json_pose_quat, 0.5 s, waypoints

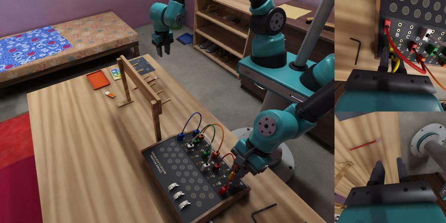R 502 -450 160, 1 0 -100, -99 12 -1, 32. L 700 207 96, 46 -6 -89, -12 -99 1, 11. Camera 1038 347 689, -39 -59 -71, -80 60 -5
{"right": {"position": [0.502, -0.450, 0.160], "rotation": [0.003, -0.665, 0.747, -0.002], "gripper": 0.032}, "left": {"position": [0.700, 0.207, 0.096], "rotation": [0.018, 0.970, -0.057, 0.236], "gripper": 0.011}}

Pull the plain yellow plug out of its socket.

{"left": {"position": [0.678, 0.209, 0.164], "gripper": 0.000}}
